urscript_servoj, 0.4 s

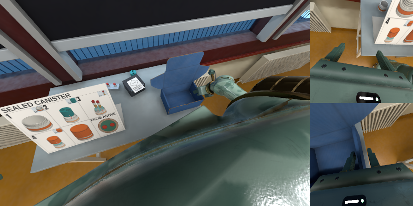R joints -38 39 24 121 54 -69 -142, 290 -477 926, 48 -11 -87, -24 -97 -1, 36. L joints -22 47 37 91 106 -78 -31, 359 563 994, 62 -27 -74, -40 -92 0, 95. Torso joints 457. Base. Camera 88 -33 1476, 42 -25 -87, -50 -86 0
servoj([-0.6669, 0.6731, 0.4193, 2.1044, 0.9456, -1.2033, -2.4766]) # right
rq_move(171) # right
servoj([-0.3831, 0.8221, 0.6377, 1.5798, 1.8564, -1.3586, -0.5440]) # left
rq_move(35) # left
set_torso([0.457])
set_base([0.000, 0.000, 0.0000])

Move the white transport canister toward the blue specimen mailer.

servoj([-0.7523, 0.7132, 0.5437, 2.2476, 1.0459, -1.3215, -2.3680]) # right
rq_move(153) # right
servoj([-0.2908, 0.8730, 0.5537, 1.4123, 2.0122, -1.4907, -0.7631]) # left
rq_move(42) # left
